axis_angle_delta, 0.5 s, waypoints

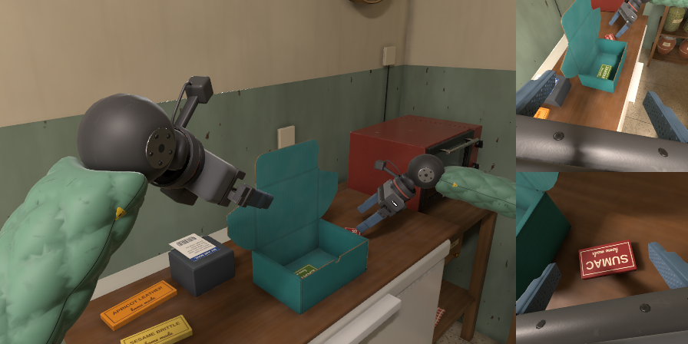R 690 -522 87, 63 33 -70, 46 -89 0, 110. L 612 36 392, 23 -83 -50, -95 -9 -29, 110. Base. Camera 230 390 594, 64 -69 -35, -74 -67 -3

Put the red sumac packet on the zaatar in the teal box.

right position: 2.4 1.2 -5.5; rotation: -0.04 0.03 -1.00 0.5
left position: 0.0 0.0 0.0; rotation: 0.03 0.99 0.10 0.1
base: 0.0 0.0 0.0
